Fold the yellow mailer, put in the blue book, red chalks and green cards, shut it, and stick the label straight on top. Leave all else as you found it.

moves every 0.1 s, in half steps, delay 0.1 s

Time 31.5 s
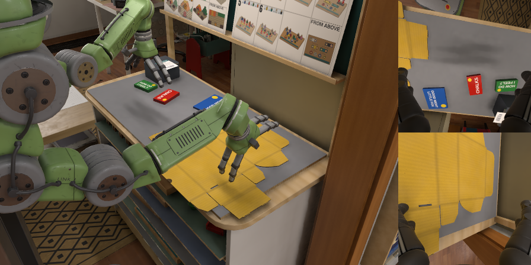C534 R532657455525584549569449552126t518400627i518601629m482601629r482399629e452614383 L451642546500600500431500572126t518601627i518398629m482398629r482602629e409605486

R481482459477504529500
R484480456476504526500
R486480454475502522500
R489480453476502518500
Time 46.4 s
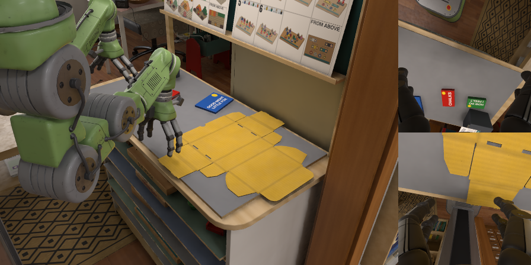C534 R467664475487599489580504441107t519439647i518562647m482561646r482438647e451600408 L422643545502600497418503557126t518599629i518400630m482400630r482600630e392604479

R555488455513430512500i500489500m500487500r500512500 L549510466486506490500t500490508i500513508m500513508r500487508
R560488451515422513500t500506500i500489500m500488500r500512500 L555514462485506487500t500489509i500511508m500511508r500488508
R561488453515420513500t500504500i500489500m500487500r500512500 L554516464485506487500t500489508i500511508m500511508r500489508
R561486455516420511500t500504500i500489500m500488500r500512500e521518483 L552514463485506487500t500487508i500513508m500513508r500488508e506498502
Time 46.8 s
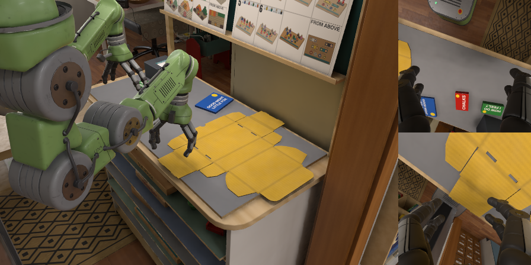C534 R480661466484598491598515491082t519449647i518548647m482546646r482454647e454602403 L433646538510599487421515559126t518584641i518415640m482415640r482585640e394603479

R561486453516422511500t500506500i500489500m500488500r500512500 L552514463485506487500t500488505i500515506m500515506r500487506
R562488451518422509500t500508500i500488500m500488500r500512500 L554514464485506485500t500491504i500514504m500514504r500486504
R561486453518422509500t500509500i500488500m500488500r500512500 L554514466485506485500t500494502i500510502m500510502r500488502
R561488453518422509500t500509500i500488500m500495500r500505500 L554516464484506485500t500496500i500511500m500511500r500489500
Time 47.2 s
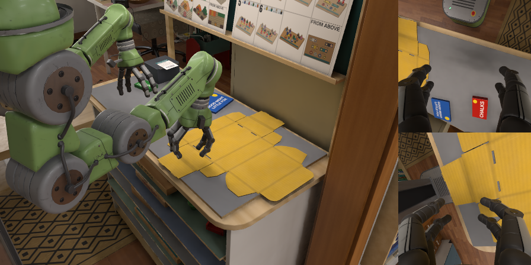C534 R493658457481598494586520547059t519458647i518534647m482531647r482468647e459605399 L445649531518595476426529560124t518571647i518432647m482432647r482568647e396603480

R561486453518420509500t500511500i500494500m500495500r500505500e528490491 L554514464485506485500t500495500i500512500m500512500r500489500
R561486453521420508500t500512500i500496500e528484491 L554514464485506485500t500493500i500511500m500511500r500489500e513516506
R561486453521422506500t500504499i500493498m500493499r500508499e529484492 L554514466485506485500t500490500i500512500m500512500r500488500
R559488453521422506500t500513496i500478493m500478493r500523493e533488493 L552516465485504485500t500490500i500512500m500512500r500488500e508510507
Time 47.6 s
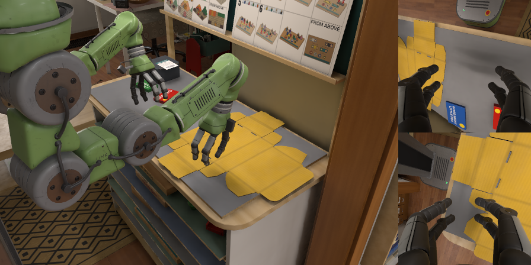C534 R506656448477597496545514588039t519471647i518526647m482526646r482474647e465603397 L457653524526590465432543560101t518562647i518446647m482446647r482554647e400606481

R561484455521422506500t500503499i500497499m500498499r500503499e535478494 L552514465486504483500t500491500i500512500m500512500r500489500e513512504
R559486453523422507500t500512498i500490497m500490497r500510497e537478494 L552516463486504483500t500491500i500512500m500512500r500488500
R559488453524422505500t500497502i500512503m500512503r500488503e539480495 L554516464486506483500t500491500i500512500m500512500r500488500e508512502
R561486455524422505500e542482493 L554514466488504484500t500491500i500512500m500512500r500488500
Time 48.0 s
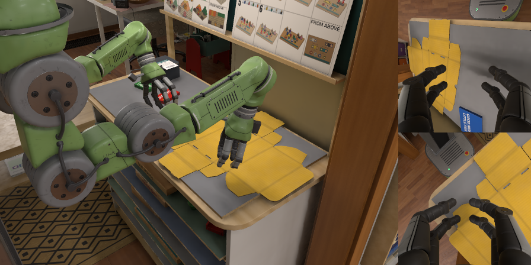C534 R519653438474596499490499599020t519480645i518516644m482516644r482484644e472599395 L469656517534583455440556557073t518550647i518461647m482461647r482540647e402608482

R561486455524422503500m500510503e545484494 L554514466488504484500t500490500i500512500m500512500r500488500e510506503
R559486453526422503500 L552516465485504485500t500490500i500512500m500512500r500488500
R559486453526422503500 L552516463486504483500t500490500i500512500m500512500r500488500
R559490453527424501500e550486492 L552516465488504484500t500488500i500507500m500507500r500489500
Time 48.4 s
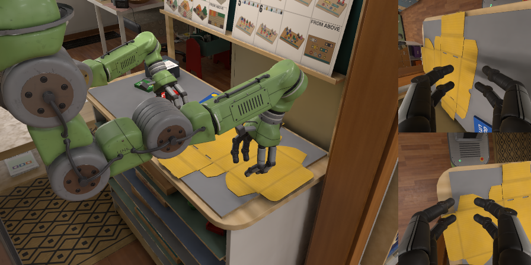C534 R532651429470595501439480577036t519474647i518526646m482526647r482474646e482596394 L481659509541574446448567553047t518537647i518475647m482475647r482525647e406609483

R561492455529424502500 L554516466488504484500t500487500i500505500m500505500r500494500
R559500455529424502500 L554514466486504483500t500487500i500504500m500504500r500496500
R556514456527428500500 L552516465486504483500t500496499i500506499m500506499r500494499
R545546465523442498500 L552516465488502484500t500487495i500521492m500521492r500480492
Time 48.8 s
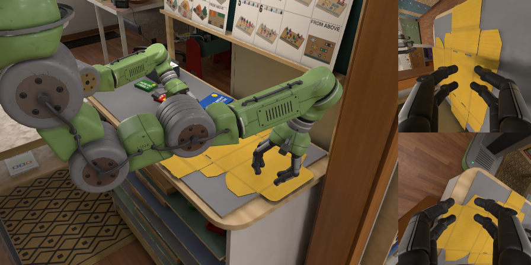C534 R545651420467594503410467529036t519474647i518526646m482526647r482474646e493595392 L493662502547563438458577547026t518523647i518481647m482481647r482518647e411612485

R530574475517460499500 L550516464488502484500t500495500i500501500m500501500r500501500
R512576487507480498500e513526498 L539514472490502485500t500490497i500510496m500510496r500491496e522518504
R502560494e502498501 L529508479493502490500t500502502i500490503m500490503r500510503e517516505
R496532499499498496500 L513502489
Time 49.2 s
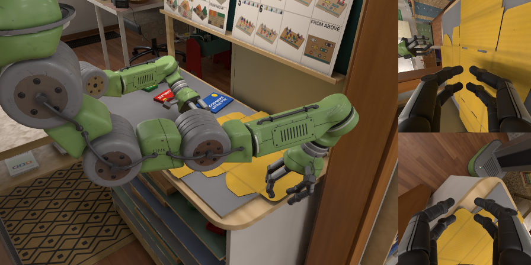C534 R550665417465594504407465509036t519474647i518526646m482526647r482474646e498600391 L503665496551554433467584542008t518514645i518491644m482491644r482509644e416615486

R494512500 Li500491503m500491503r500509503
L498498499501498498500
hold
hold
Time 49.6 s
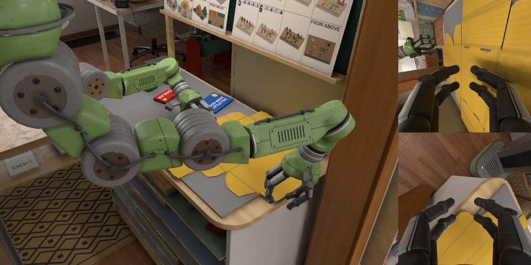C534 R549667417466594503406466509036t519474647i518526646m482526647r482474646e497601391 L503665496552553433467585542020t518518647i518482646m482482646r482518646e416616486

hold
hold
R498498501 L496498501
R497496503
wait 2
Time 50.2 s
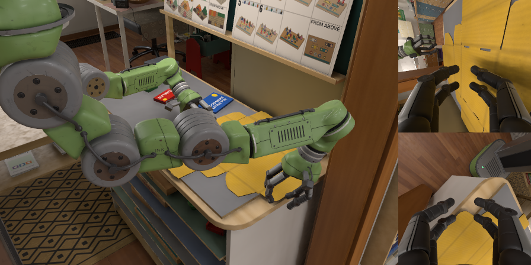C534 R550667418466594503406466509036t519474647i518526646m482526647r482474646e497601391 L503665496552553433467585542020t518518647i518482646m482482646r482518646e416616486

hold
R496502499 L498504499
R496506501 L498508501
R494512505 L498512501
R496516507 L498514501
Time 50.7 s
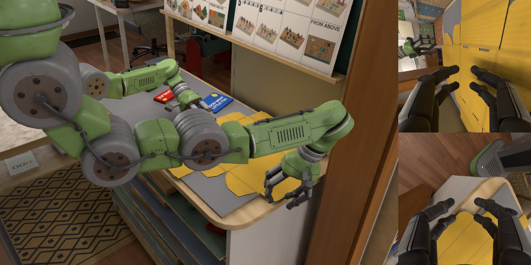C534 R549668418466594503406466509036t519474647i518526646m482526647r482474646e497602391 L503667496552553433468585542020t518518647i518482646m482482646r482518646e416616486

R493518508 L496518499
R493516508 L498518501
R494518507 L498518501
R496516507 L496518501
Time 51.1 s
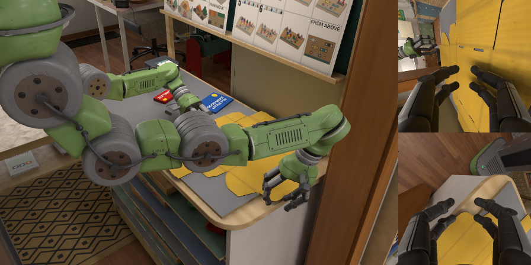C534 R548672420466594503406466509036t519474647i518526646m482526647r482474646e497604392 L503670497552553433468585542020t518518647i518482646m482482646r482515646e417616487

R493512508502498501500 L496516499500498500500
R493504510 Lr500509502
R493500508503498503500 Lr500511503
R495494509504498507500 Lr500512503
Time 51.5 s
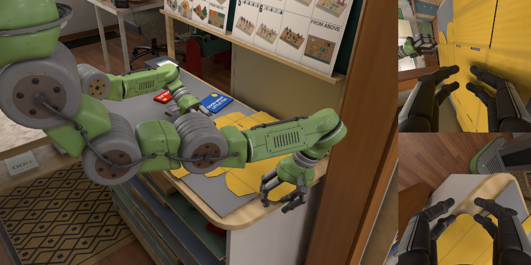C534 R547674421466594504406466508036t519474647i518526646m482526647r482472646e497605393 L503671497552554434467584543019t518517646i518482646m482482646r482511644e417617487

R495490509510496507500 Lr500514504
R496486507515494506500r500504500 Lr500515504
R494482505519490506500r500506500 Lr500517504
R494480505522488502500r500508499 Lr500518504
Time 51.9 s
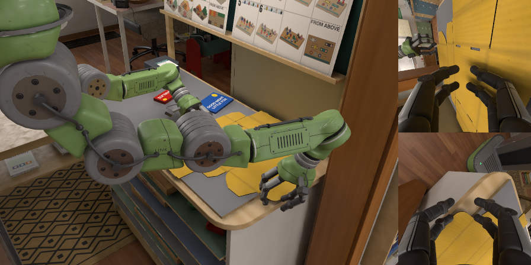C534 R547672421461592509408461503036t519474647i518526646m482526647r482468647e499603391 L503671497553554435467584543020t518518646i518482646m482482646r482511645e416617487

R489478509527484493500r500510499 Lt500501500r500519504
R486476513531478486500r500512498 Lr500520504
R483474514534474483500r500515498
R485476516535472485500r500516498 Lr500520503
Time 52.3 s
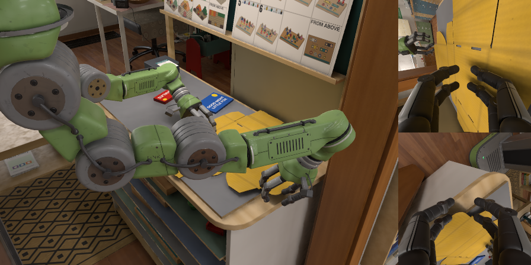C534 R547667422466591522406468486036t519474647i518526646m482526647r482467647e493606387 L503671497553554435467584543021t518519647i518482646m482482646r482514646e416617487

R487478517537470488500r500516498 Lr500520503
R489480516537468488500r500513498 Lt500499500r500520503
R491480516535468487500r500509499 Lr500520503
R489484518535470487500
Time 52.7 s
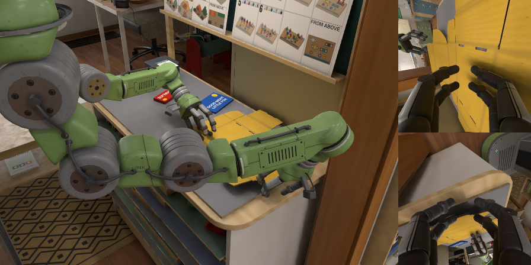C534 R546661423470587538409485462036t519474647i518526646m482526647r482477645e489609383 L503670498553554435468584544020t518518646i518482646m482482646r482516646e416617487

R489486524534470485500r500505500 Lr500521503
R487486530532472484500r500503501
R488480540526478489500r500501502
R487474551520486495500r500499503 Lr500521503
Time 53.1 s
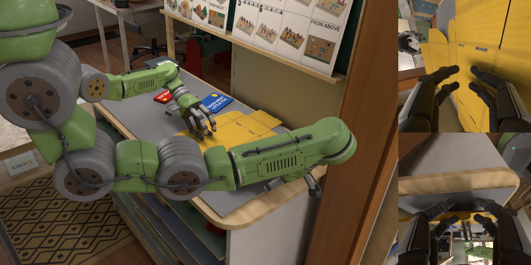C534 R546656427471580553416506445036t519474647i518526646m482526647r482482644e488611381 L503670498553554435468584544020t518518646i518482646m482482646r482516646e416617487

R487474559512490501500r500495504
R490470555508496502500r500495502
R487474552503498503500r500494501 Lr500522504
R481482553503498505500r500494500 Lr500523504
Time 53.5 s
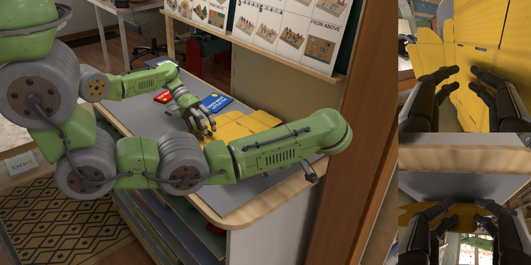C534 R543651438468575558419510442036t519474647i518526646m482526647r482479647e488609385 L503670498553554435468584544020t518518646i518482646m482482646r482515646e416617487

R478496554r500495500
R475510551499498502500r500496500 Lr500523503
R473526544499496502500r500497500 Lr500523503
R474536538499496504500
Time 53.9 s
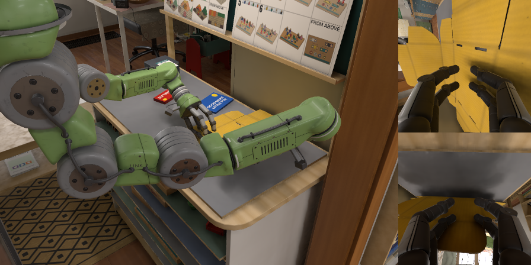C534 R538651449465574557420508441036t519474647i518526646m482526647r482473647e487610389 L503670498553554435468584544020t518518646i518482646m482482646r482517647e416617487

R475542535497498503500
R475542535498498501500 Lr500524503
R473542536495498503500
R472540538493498502500r500500499
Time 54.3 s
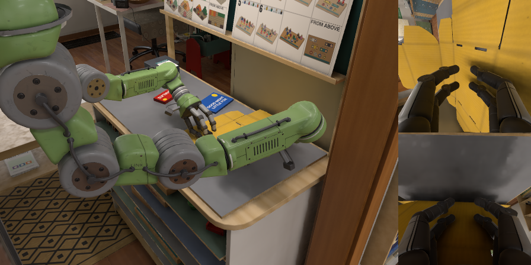C534 R533659456463574555421506439036t519474647i518526646m482526647r482473647e485614392 L503670498553554435468584544020t518518646i518482646m482482646r482517647e416617487

R470538539491498502500
R472536538491498502500r500501500
R476526533492500500500r500500501
R480514527491500495500 Lr500525502
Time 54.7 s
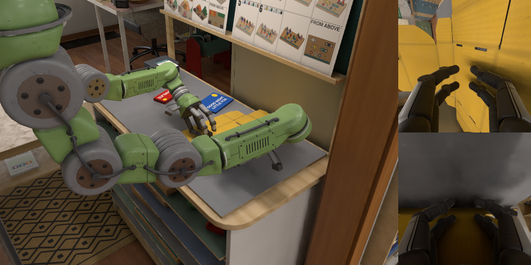C534 R527667463461577550421500438036t519474647i518526646m482526647r482474646e483615396 L503670498553554435468584544020t518518646i518482646m482482646r482517647e416617487

R480508525492500493500
R480506527490498493500
R480500527485498487500
R482492526478500483500r500499501 Lr500524503
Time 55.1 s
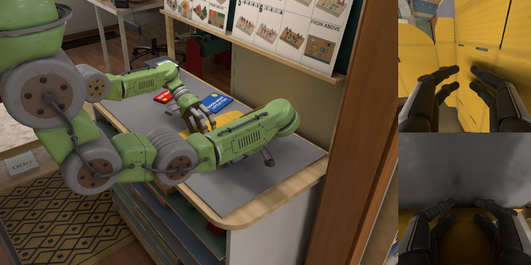C534 R524669467464582545421500438036t519474647i518526646m482526647r482474646e480616399 L503670498553554435468584544020t518518646i518482646m482482646r482517647e416617487

R480490525473500480500
R480490525471498479500
R480492527471498479500
R479496529471500479500
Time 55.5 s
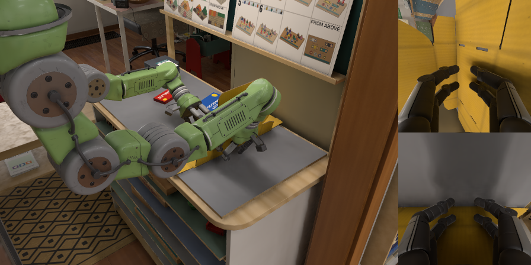C534 R520667471477593529421500438036t519474647i518526646m482526647r482474647e476614405 L503670498553554435468584544020t518518646i518482646m482482646r482518647e416617487

R479498529471500479500
R480502527473498480500
R484506520480498484500
R488508513486498490500r500498501
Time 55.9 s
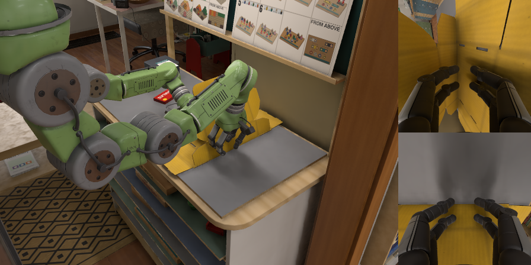C534 R517667476492599510421500438036t519474647i518526646m482526647r482474646e472612412 L503670498553554435468584544020t518518646i518482646m482482646r482518647e416617487

R498504501496498499500
R507500492507500506500
R514500481517500513500
R517500476524500519500
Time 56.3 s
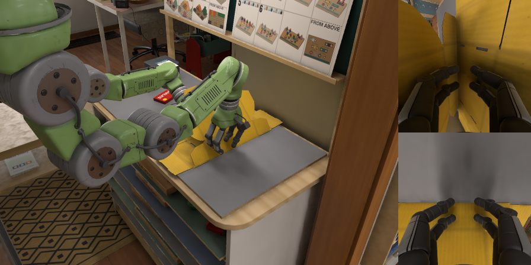C534 R517667476492599511421500438036t519474647i518526646m482526647r482474647e472613410 L503670498553554435468584544020t518518646i518482646m482482646r482518647e416617487

R520502475527500522500
R519504476529500523500
R517506478529500521500
R517508478527500520500
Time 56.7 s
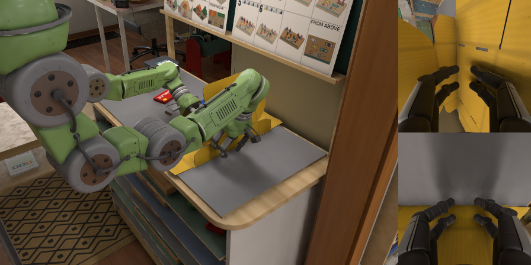C534 R520667472476593530421500438036t519474647i518526646m482526647r482473647e476615403 L503670498553554435468584544020t518518646i518482646m482482646r482518647e416617487

R517510478527500520500
R517512478527500520500
R516510480527500520500r500501499
R514508481525500520500
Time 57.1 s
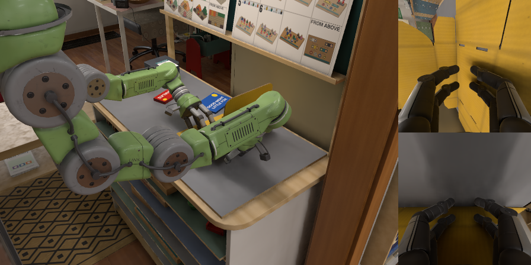C534 R523669468463581547421500438036t519474647i518526646m482526647r482473647e481616397 L503670498553554435468584544020t518518646i518482646m482482646r482518647e416617487

R513504485522500517500
R507504490515500513500
R504500495508500507500
hold
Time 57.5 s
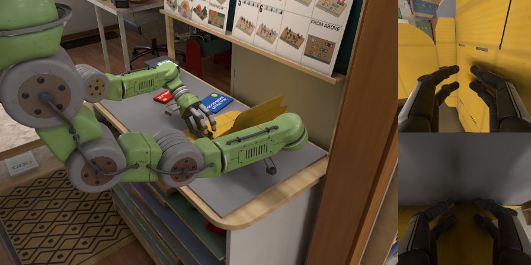C534 R525670465455569557422499438036t519474647i518526646m482526647r482474646e485616395 L503670498553554435468584544020t518518646i518482646m482482646r482518647e416617487

R500500500
hold
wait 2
R502502501
hold
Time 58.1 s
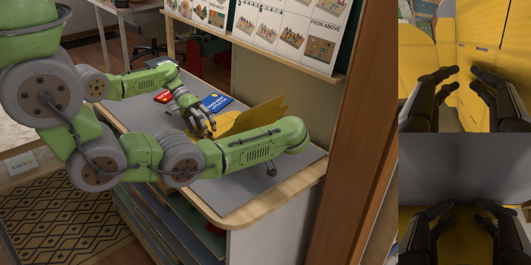C534 R525670465455568557422500438036t519474647i518526646m482526647r482474646e485616395 L503670498553554435468584544020t518518646i518482646m482482646r482518647e416617487

hold
Lr500523503
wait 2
R502502501490502493500 L495510490t500505500i500495500m500495500r500529501
R501504496479502488500 L495504490r500530501
R489498472481496494500 L494500492t500504500
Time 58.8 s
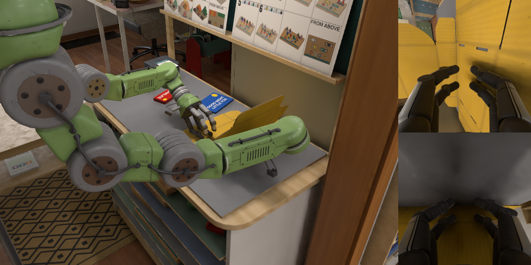C534 R526670465457572554421499439036t519474647i518526646m482526647r482474646e484616396 L503670497553554435468584544025t518520647i518480646m482480646r482521647e416617486

R473492442488492507500 L493498496r500526500
R448486427487492511500e468520472 L493496496e501496504
R429484423480496511500 L492494498r500520500
R413484425472498509500 L489492501r500515500
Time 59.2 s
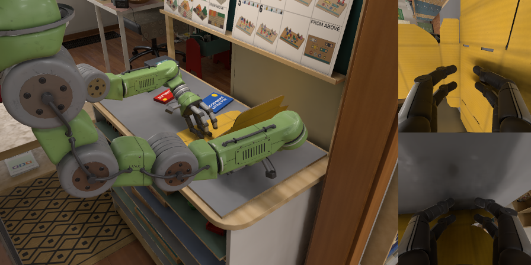C534 R519669453454577544423490436036t519474647i518526646m482526647r482474646e476619390 L504667497553553434468585543030t518523647i518477646m482477646r482532648e416616486

R406482429469502506500 L486488504499500504500r500510500
R402484443462510502500 L485488508503500505500r500505500
R402486457457520498500e415468476 L484490512505500506500r500498500e499498502
R412490487454532493500e454476487 L483492514507500504500r500485499e496496501
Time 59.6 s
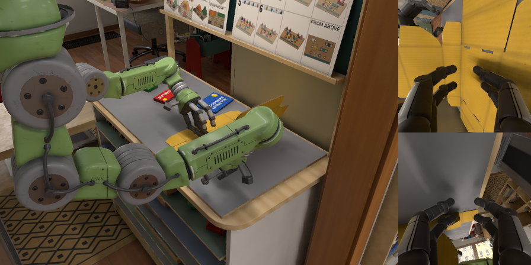C534 R500666439455585528420476446036t519474647i518526646m482526647r482474646e458616383 L501665498551556435466583544030t518523647i518477646m482477646r482542648e415616486

R425494514455544489500 L482494513507500504500r500483499
R432498528459552484500 L482500511507500506500r500486499
R436496534462554479500 L483498514507500506500
R440496541467556478500 L483496514509502505500
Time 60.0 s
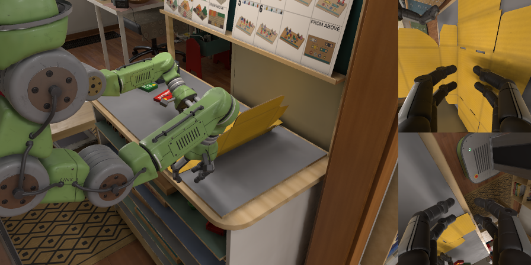C534 R485665441471595512405474483036t519474647i518526646m482526647r482474646e447615380 L498665501549560437463580547030t518523647i518477646m482477646r482526647e413615486

R443496546473558478500 L482496513509502505500
R448496556479560477500 L482498511507500506500
R454496564486562475500 L482498513507500506500
R463494570493564475500 L483498514507500506500
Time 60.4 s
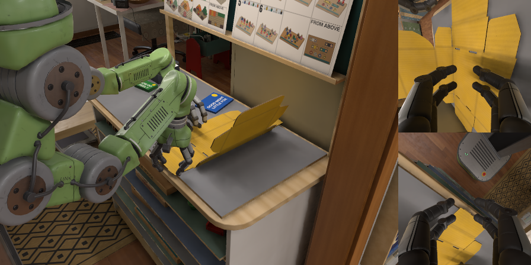C534 R474664451492600501404492528036t519474647i518526646m482526647r482474646e444612384 L494665504546565440460576552030t518523647i518477646m482477646r482524647e412614486

R469496570498566479500 L483498514509500505500
R482496563503568484500 L484496512509502505500
R498498551507568492500 L482496511507502506500
R518500539510568501500e512500531 L482496511507500506500
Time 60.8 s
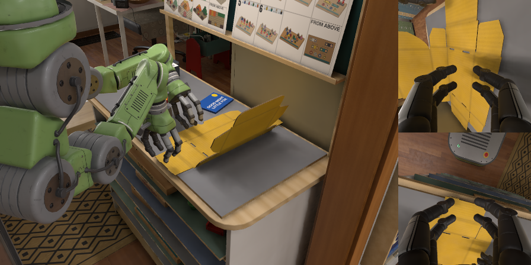C534 R470663465506600500428505570036t519474647i518526646m482526647r482474646e444610393 L490664508543571444458571556030t518523647i518477646m482477646r482524647e411613486

R533500528512568508500 L484498512507500506500
R539500524514568510500 L484500512507502506500
R542500520513566512500 L483498514507502504500
R542502520513566514500 L483502514507500504500
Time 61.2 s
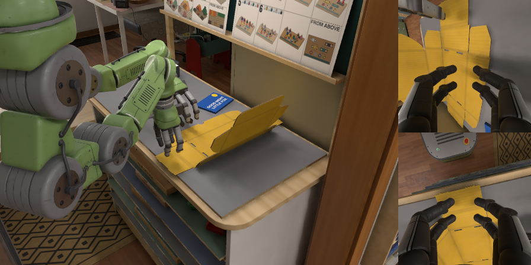C534 R476664472502600505470496595036t519474647i518526646m482526647r482474646e448609398 L487664511540575447455566559030t518523647i518477646m482477646r482524647e410613486

R541500522510566515500 L484504512507500504500
R547502524508566515500 L487510511
R553502526508566517500 L489512509
R560504530508566521500 L492512506
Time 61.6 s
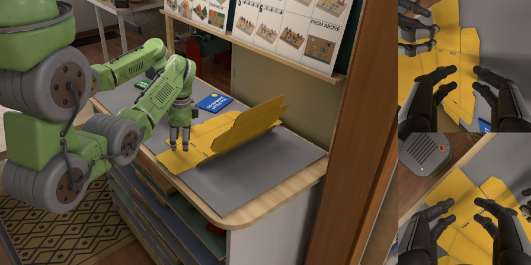C534 R485664478494599512519490598036t519474647i518526646m482526647r482474646e455606403 L484666514538577450453563562030t518523647i518477646m482477646r482524647e410614486

R567504534508564523500 L494508505
R571506535506564523500
R574508534505562524500 L499502498
R568512524506550523500
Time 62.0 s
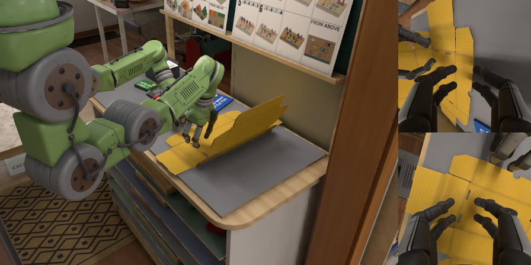C534 R499666486485597520563494578036t519474647i518526646m482526647r482474646e466602411 L483668515538577450453563562030t518523647i518477646m482477646r482524647e409614487

R561516511509536519500e551502517 Le502498501
R544518500509522513500e536512504 Le501496502
R526514495508510507500
R512506495
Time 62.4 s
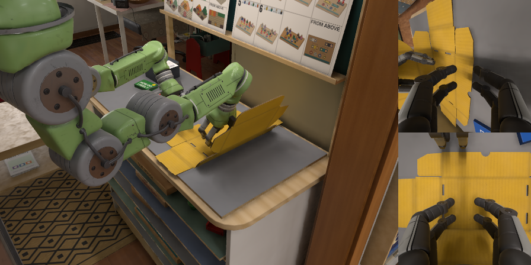C534 R510669489478593528580501560036t519474647i518526646m482526647r482474646e474602413 L483668515538577450453563562030t518523647i518477646m482477646r482524647e409614487

hold
L498498499
hold
hold
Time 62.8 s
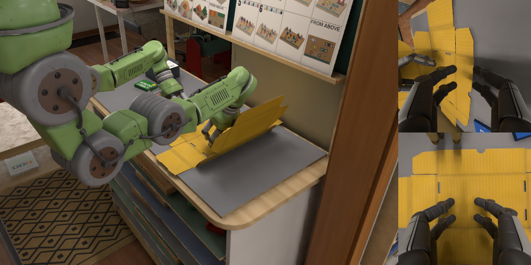C534 R511670489478593530580500560036t519474647i518526646m482526647r482474646e474603413 L483668515538577450453563562030t518523647i518477646m482477646r482524647e409614487

hold
R497498495 L499498496
hold
hold
L501498498
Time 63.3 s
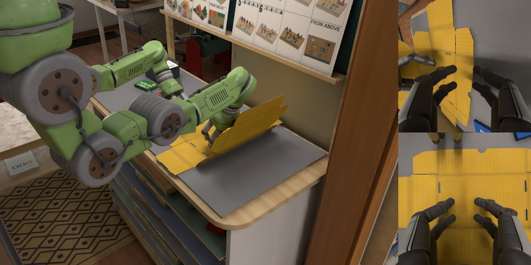C534 R511670489478593530580500560036t519474647i518526646m482526647r482474646e474603412 L483668514538577450453563562030t518523647i518477646m482477646r482524647e409614487

L501498498
hold
R499500498
R499504498 L499502498
R499510498 L501504496
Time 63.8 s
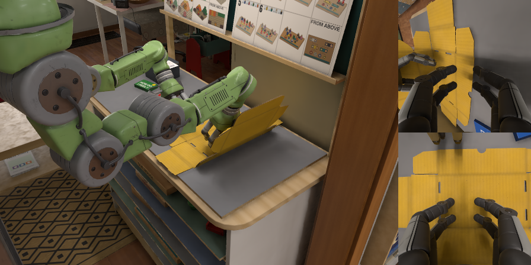C534 R511670489478593530580500560036t519474647i518526646m482526647r482474646e474603412 L483668515538577450453563562030t518523647i518477646m482477646r482524647e410614487

R499514498 L502508494
R499516498 L504510495
R501518498 L502510494
R499524498 L504508495
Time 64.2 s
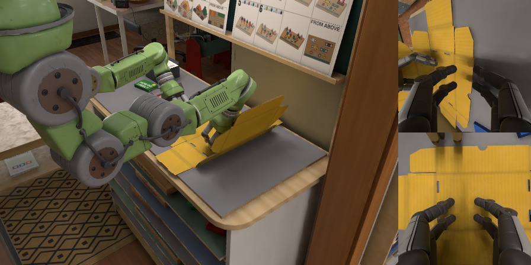C534 R511672489478593530580499560036t519474647i518526646m482525646r482473646e475603413 L484670514538577450454563562030t518523647i518477646m482477646r482524647e410614486

R499532496 L504510495
R497536495m500503501 L507510496
Rr500503502 L511506491
Rm500504502r500504503 L514500487
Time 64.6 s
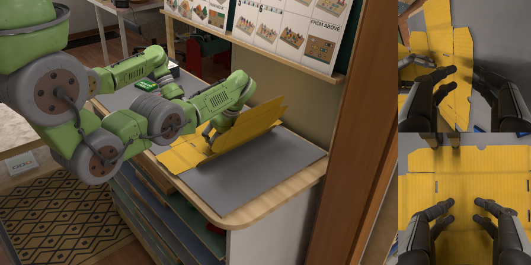C534 R512672489479593530580499560036t519474647i518526646m482523645r482471645e475603414 L484672513539577450454563562030t518523647i518477646m482477646r482524647e411615486

Rm500505502r500505503 L513500485
L512496489495500496500r500499500
R495534494501500502500m500506502r500506503 L509492492486500492500r500496499
Rm500506503 L506488495479500486500
